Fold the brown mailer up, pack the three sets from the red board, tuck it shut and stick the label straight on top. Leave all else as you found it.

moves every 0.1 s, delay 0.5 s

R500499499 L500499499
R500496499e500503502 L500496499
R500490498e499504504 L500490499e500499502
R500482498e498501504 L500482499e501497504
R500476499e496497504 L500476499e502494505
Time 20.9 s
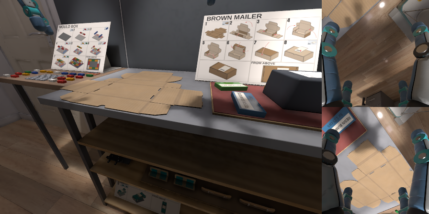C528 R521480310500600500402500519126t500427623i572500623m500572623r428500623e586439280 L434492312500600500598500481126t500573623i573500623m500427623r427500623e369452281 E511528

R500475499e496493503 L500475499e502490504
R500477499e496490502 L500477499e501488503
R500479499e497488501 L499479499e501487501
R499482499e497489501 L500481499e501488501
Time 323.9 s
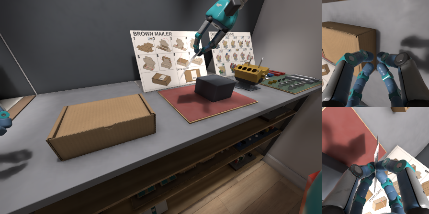C531 R525511351455588515463467587000t500495624i509500620m500509620r494500624e615450316 L426536291552582523475541412012t500513623i513500623m500488623r487500623e383507209 E465531

R460503474506517506500
R463504476508516507500e439518523
R464504476508516507500e433516518
R464504476508515507500 L504497505500504504500
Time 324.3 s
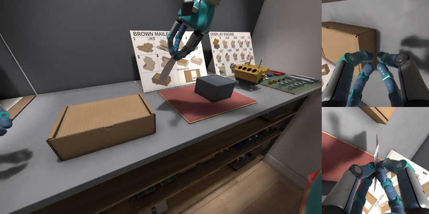C532 R506513339460587527487465593000t500495624i509500620m500509620r494500624e599455330 L426536291552582523475541412012t500513623i513500623m500488623r487500623e383507209 E465531

R464504476509515507500 L509494514500510508500
R465504477509515507500 L514491521500514511500
R465505476509515507500 L515492521500515512500
R469508478507512506500e439517484 L514492520501515512500
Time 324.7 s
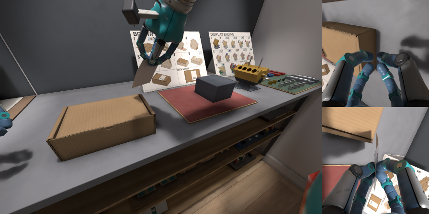C532 R489515329461580545513456589000t500495624i509500620m500509620r494500624e573463340 L426536291552582523475541412012t500513623i513500623m500488623r487500623e383507209 E465531

R477514483506509505500i497499499e456515485 L513492520501515512500
R489518490504505503500i497499499 L514492521501515512500
R498520494501502501500i497499499m501497499 L515492521501515512500
R502518494i496499499m501497499 L515492521501515512500
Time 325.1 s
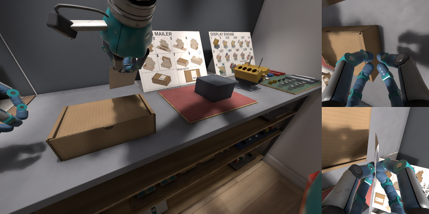C532 R474516320465569563537448577000t500495624i509500620m500509620r494500624e541472339 L431534298543589515454536419012t500513623i513500623m500488623r487500623e387501222 E465531

R504515492i496499498m501497498 L515492520501515512500
R504514491i496499498m501497498 L514492520501515512500
R504513491t500510495i496499498m501497498 L515492521501514512500
R504513492i496499498m501497499 L523498522501512511500
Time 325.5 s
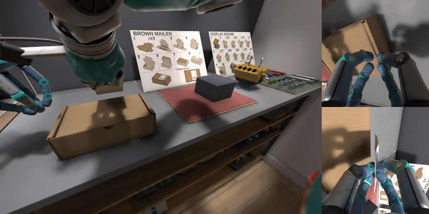C532 R468524315468564570546446570000t500495624i509500620m500509620r494500624e529478334 L437531307529595508431526432012t500513623i513500623m500488623r487500623e395493236 E465531

R504513492i496499498m501497499e496508496 L533506523500510508500
R504512493i496499498m501497498 L541513523500506505500
R504512493i496499498m501497498 L544517521
R503509495i496499498m501497498 L532514514
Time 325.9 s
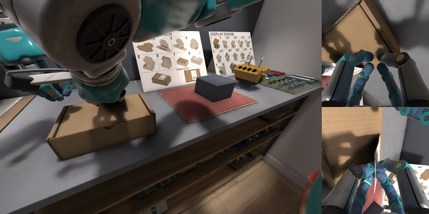C532 R469530312468564570546446571000t500495624i509500620m500509620r494500624e527484333 L442528316513599504414513450012t500513623i513500623m500488623r487500623e407484248 E465531

Ri496499498m501497499 L514505505501500500500
Ri496499498m501497499
Ri496499498m501497499
Ri496499498m501497498
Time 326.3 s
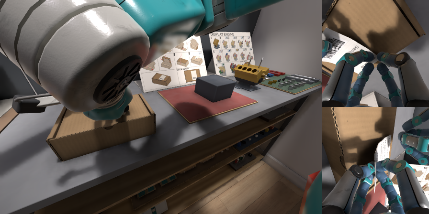C532 R470537309468564570546446571000t500495624i509500620m500509620r493500624e526488331 L458534326505600502409506458012t500513623i513500623m500488623r487500623e427482257 E465531

Ri496499498m501497498
Ri496499498m501497498 L501506499
Ri496499498m501497499 L503515499
Ri496499498m501497499 L503516499
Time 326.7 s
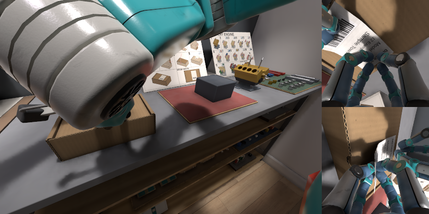C532 R471538308468565570546446571000t500495624i509500620m500509620r493500624e526489331 L462536327505600503409506459012t500513623i513500623m500488623r487500623e431483258 E465531

Ri496499498m501497499 L502511499
Ri496499498m501497498 L501508499
Rt500510494i496499497m501497498 L502510499
Rt500511493i494499496m501495497r516500490 L502513499
Rt500512493i493499496m501494497r517500490 L501516499t500502501
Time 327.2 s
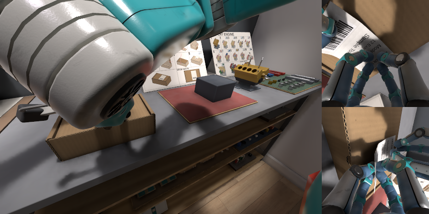C532 R471538308468565569546446571000t500495624i509500620m500509620r493500624e526489331 L462540327505600503409506458012t500513623i513500623m500488623r487500623e432485258 E465531

R500499499500500500500t500513492i492499495m501493496r518500488 L501517500
Ri492499495m501493496 Lt500503502
Ri492499495m501493496 Lt500499500i496500498m500504498r503500499
Ri492499495m501493496 Lt500496499i491500496m500509496r508500497
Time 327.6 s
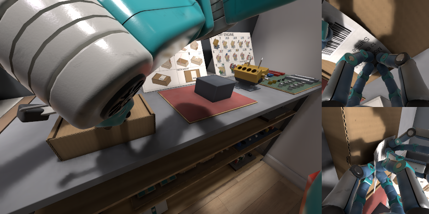C531 R470538309468564570546446571001t500495624i509500620m500509620r493500624e526489332 L462541328505600504409506458011t500512622i513500623m500488623r488500623e433485258 E465531

R500500501i492499496m501493496r518500489 Lt500493497i486500493m500514493r513500494
Ri492499496m501493496 Lm500511494r510500495
R500499501i492499496m501493497
Ri492499496m501493497 Li492500496
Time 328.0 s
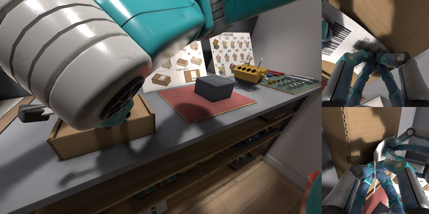C531 R470538309468564570546446570000t500495624i509500620m500509620r494500624e526489332 L462541328504600504409506458010t500511622i512500622m500488623r488500622e433486259 E465531

Ri492499496m501493497
Rt500507497i496499498m501497498r510500495
Rt500501500i501500500m500500499r501500500 Li493500497m500508496r507500497
Rt500498500i502500500m500502500r498500500
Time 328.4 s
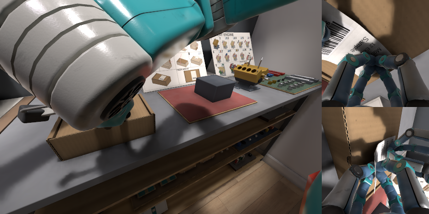C531 R470538309468564570546446570000t500495624i509500620m500509620r494500624e526489332 L462542328505600504409506458000t500507619i507500619m500493620r493500619e433486259 E465531

Rt500496499i503500500m500503500r496500500 Lt500498500m500507496r506500497
Rt500495499i504500500m500504500r495500499 Lm500507497
Rt500490500i506500501m500507501r490500500 Li494500497
R500499500500500500500i505500502m500505502r491500500
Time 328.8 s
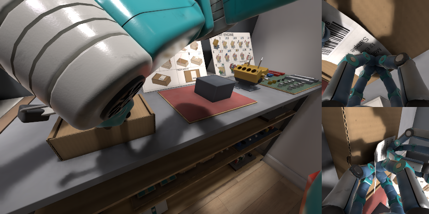C531 R470538309468564570546446571000t500495624i509500620m500509620r493500624e526489332 L462542328505600504409506459000t500507619i507500619m500493620r493500619e433486259 E465531

Rt500490501i503500502m500503502r492500501
Rt500490502i499500502m500499502
Rt500490502r493500502
Rt500498501i499500499m500499499r499500500
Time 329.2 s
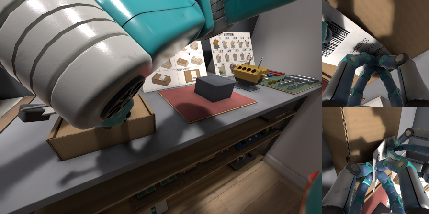C531 R470538309468564570546446570007t500493622i513500620m500513620r492500623e526489332 L462542328505600504409506459000t500507619i507500619m500493620r493500619e433486259 E465531

Rt500505499i494500497m500495497r507500497
Rt500513495i489500493m500490493r515500492
R501499498t500513494i485500491m500486492r519500489
R501499494498500499500t500508496i492500495m500492496r514500492
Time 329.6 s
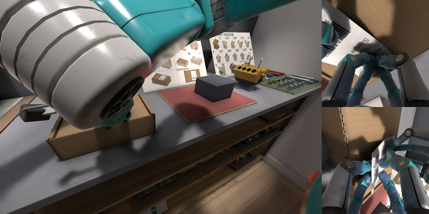C531 R470538309468564570546446570015t500486622i515500623m500515623r488500622e526489332 L462542328505600504409506459000t500507619i507500619m500493620r493500619e433486259 E465531

R503499491t500504498i496500498m500496499r509500495
R504498490498499499500t500502499i499500500m500499500r506500497
R505498488497499499500t500500499i501500501m500502501r503500498
R505498487497499499500t500499500i503500501m500503501r501500498
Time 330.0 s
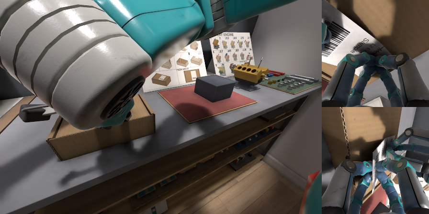C531 R470538309469564570546446570002t500493620i509500619m500509618r492500621e526489332 L462542328505600504409506459000t500507619i507500619m500493619r493500619e433486259 E465531

R505498486497499499500t500498501i504500502m500505502r500500499
R506498487496498498500i504500502m500505502r499500500
R507497485494497497500t500498501i504500502m500504502r499500500
R508495484492497497500m500503501r499500500
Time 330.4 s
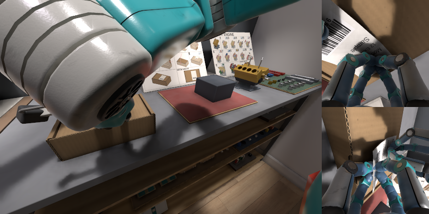C531 R471538308470566569546447571004t500492621i509500620m500509619r492500622e526490331 L463542328505600503409506459000t500506619i507500619m500494619r494500619e433486258 E465531

R499499502501500500500t500498500i502500501m500502501r498500500 L500499500500500500500
R497501507
Ri501500500 Li492500496
Lt500497499m500508495r508500496
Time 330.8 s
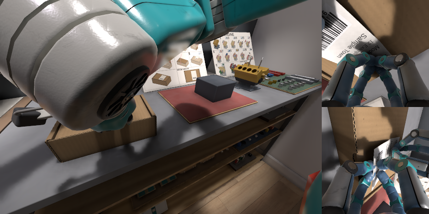C531 R473538304470570565543449574010t500490622i514500622m500514622r491500622e526491331 L463542328505600503409506459000t500506619i507500619m500494619r494500619e433486258 E465531

hold
Rt500497501i499500501m500498501r496500501 Lm500508496
L503496499500500499500t500499500i496500498m500504498r504500498
Rr496500501 L505491498501500497500t500505502i503500501m500497501r497500501
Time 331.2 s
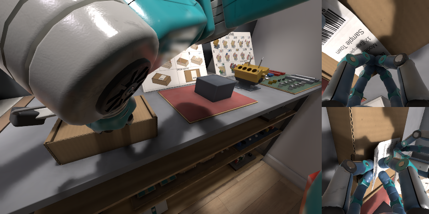C531 R472538305470569566543449574014t500488623i515500623m500516622r489500622e527491331 L463542327506600503409506459000t500507620i507500620m500493620r493500620e433486258 E465531

Ri499500500m500499500r496500501 L508490496502500495500t500509503i509500503m500491503r491500503
L511493494502500494500t500509502m500491502r491500502
L509499496502500495500i507500502r493500502
L505504498
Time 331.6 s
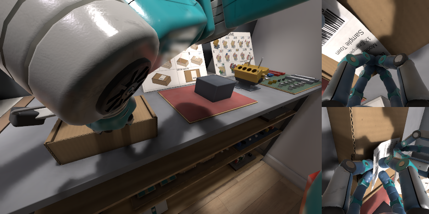C531 R472538305470569566543449574015t500486623i515500623m500515623r487500623e527491331 L464541327506600503409507459001t500507620i507500620m500493621r493500620e433486258 E465531

Rr499500500 L502506499
L501506499
L500504499t500500501
Rr500500501
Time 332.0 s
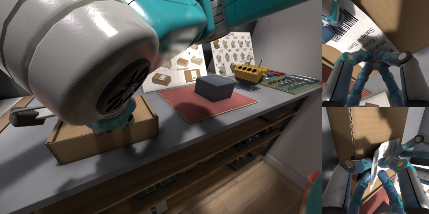C531 R472538305470569566543449574015t500486623i515500623m500514623r485500623e527491331 L467539326513599506410515459019t500517623i515500623m500485623r485500623e429487257 E465531

Lt500502502
Rr501500500
Lt500503502
L502504500
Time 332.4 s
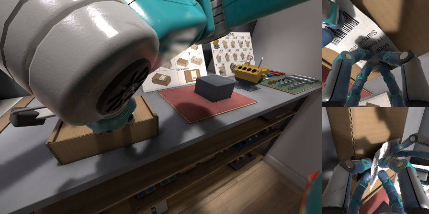C531 R472538305470569566543449574015t500486623i515500623m500514623r484500623e527491331 L467541326514599507410515459019t500516622i517500623m500483623r483500623e429488257 E465531

L502506500t500504502
L503509500t500504503
Rr501500500 L503511500t500505503
Rr502500499
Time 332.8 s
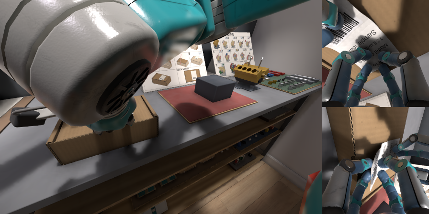C531 R473538305470569566543449574015t500485623i515500623m500514623r485500624e527491331 L467541326513599507410515459018t500515622i517500623m500483623r483500623e429488257 E465531

L503512500
Lt500507504
L503512500
Lt500508504
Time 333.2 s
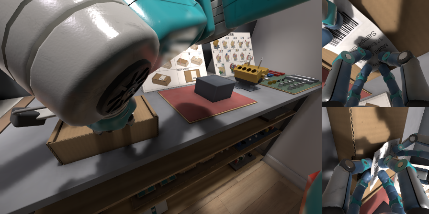C531 R472538305470569566543449574015t500485623i515500623m500514623r485500624e527491331 L467541326513599507410515459018t500515622i517500623m500483623r483500623e429489257 E465531

hold
Rr502500499 Lt500509505
hold
R501499500499500500500 L503513500t500510505
